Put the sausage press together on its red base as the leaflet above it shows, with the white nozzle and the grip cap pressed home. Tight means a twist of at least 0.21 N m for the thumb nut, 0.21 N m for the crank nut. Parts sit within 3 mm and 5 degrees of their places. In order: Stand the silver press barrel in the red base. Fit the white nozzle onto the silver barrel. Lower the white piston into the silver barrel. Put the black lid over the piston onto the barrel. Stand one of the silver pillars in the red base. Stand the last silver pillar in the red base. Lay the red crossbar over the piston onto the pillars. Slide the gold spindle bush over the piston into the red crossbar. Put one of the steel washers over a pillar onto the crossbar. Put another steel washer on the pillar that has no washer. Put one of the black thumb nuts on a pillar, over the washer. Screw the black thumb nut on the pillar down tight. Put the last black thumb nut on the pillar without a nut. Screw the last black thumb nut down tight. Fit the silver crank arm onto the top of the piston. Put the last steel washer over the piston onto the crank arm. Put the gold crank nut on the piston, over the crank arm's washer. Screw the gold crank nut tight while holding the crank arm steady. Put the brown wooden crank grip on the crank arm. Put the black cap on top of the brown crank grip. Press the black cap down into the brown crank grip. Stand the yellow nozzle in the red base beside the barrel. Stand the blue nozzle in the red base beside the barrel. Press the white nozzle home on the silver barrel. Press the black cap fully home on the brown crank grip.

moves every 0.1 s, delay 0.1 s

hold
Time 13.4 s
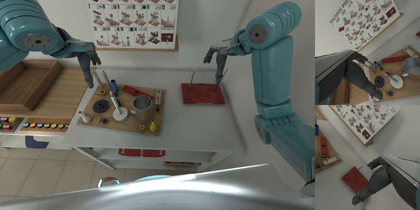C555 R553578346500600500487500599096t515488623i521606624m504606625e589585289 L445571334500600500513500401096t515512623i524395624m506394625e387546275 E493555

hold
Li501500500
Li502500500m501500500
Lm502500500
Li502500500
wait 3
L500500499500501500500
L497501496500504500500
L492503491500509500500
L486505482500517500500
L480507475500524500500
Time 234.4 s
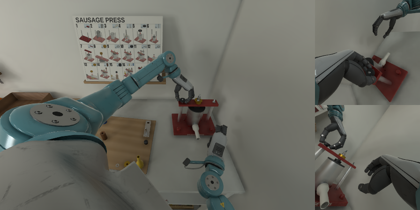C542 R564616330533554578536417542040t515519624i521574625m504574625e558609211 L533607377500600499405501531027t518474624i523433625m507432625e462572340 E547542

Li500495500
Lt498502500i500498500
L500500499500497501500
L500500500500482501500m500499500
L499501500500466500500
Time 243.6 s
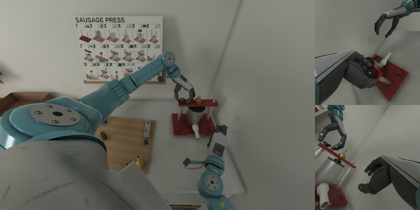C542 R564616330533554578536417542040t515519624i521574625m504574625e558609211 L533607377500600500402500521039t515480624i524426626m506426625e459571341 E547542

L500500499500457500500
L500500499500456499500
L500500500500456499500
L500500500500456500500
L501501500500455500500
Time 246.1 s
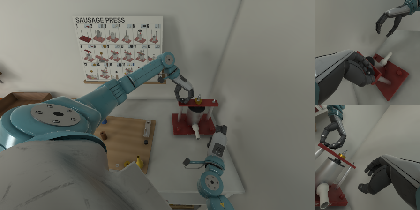C542 R564616330533554578536417542040t515519624i521574625m504574625e558609211 L533607377500600500403500526020t516472624i525437626m506436625e458571341 E547542

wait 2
Lt501479493i498512496m500509496
Lt500493498i499504499m500503499
Lt500501500i500499500m500499500
Lt500501500i500499500m500499500
Lt500501500i500498500m500498500
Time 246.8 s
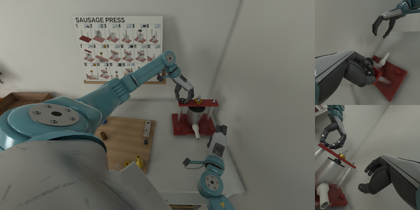C542 R564616330533554578536417542040t515519624i521574625m504574625e558609211 L533607377500600500405500532022t516473624i525436626m506435625e460570341 E547542

Lt500502500i500498500m500498500
Lt500505500i499493500m500495500
Lt499509500i499490499m500492500
Lt499506500i499492499
hold
Li500499500
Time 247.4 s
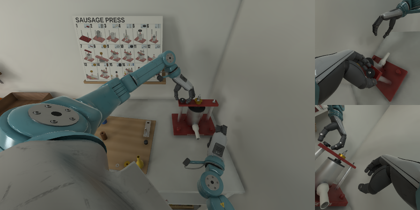C542 R564616330533554578536417542040t515519624i521574625m504574625e558609211 L533607377500600500405500531041t515481624i524425625m506426625e460570341 E547542

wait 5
L500501500
hold
L500501500
hold
hold
L500500500500480500500t500498500i500502500m500501500
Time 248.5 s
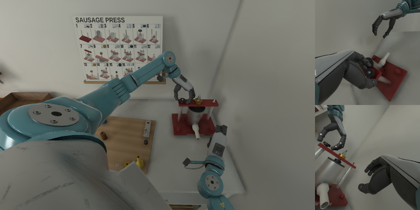C542 R564616330533554578536417542040t515519624i521574625m504574625e558609211 L533607377500600500405500531042t515482624i524425625m506425625e460570341 E547542

L500500500500461501500t500495500m500502500
L499499499500454500500t500498500m500501500
L500499499500453500500
L501500500500453500500
L501500500500453499500t500501500
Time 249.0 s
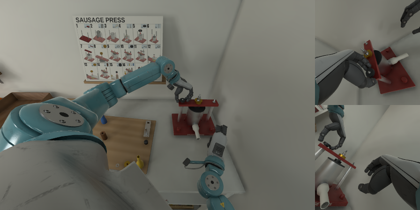C542 R564616330533554578536417542040t515519624i521574625m504574625e558609211 L533607377499600500407499462037t515479624i524427625m506427625e449573339 E547542

L500500500500452499500
L500500500500452500500
L501500501500452500500
L501500501500456500500t500497500i500503500m500502500
L500500500500471500500t500492500i500508500m500508500
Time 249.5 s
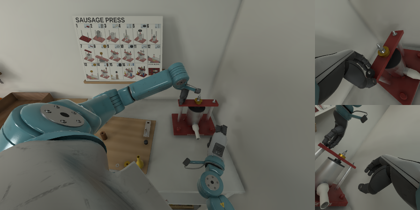C542 R564616330533554578536417542040t515519624i521574625m504574625e558609211 L533607377500600500461500408038t515480624i524427625m506426625e455578337 E547542

L499500500500491501500t500488500i500512500m500512500
L499500500500517501500t500488500i500512500m500512500
L500500500500537500500t500499500i499500500m500499500
L499501500500546500500t500495498i499499499m500499499
L500501500500548500500t500489496i499501498m500501497
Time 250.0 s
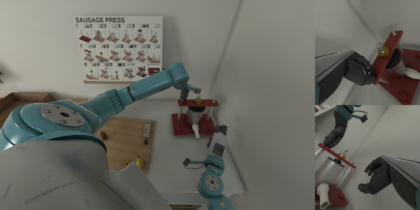C542 R564616330533554578536417542040t515519624i521574625m504574625e558609211 L533607377500600500452500412024t516473625i524435626m506434626e455578337 E547542

L500500501500548500500t500488496i499504498m500504497
L500500501499548499500t499487497i499507499m500507498
L500499502499548499500t499488497i499507499
L500499502500548499500
L500499501500548499500
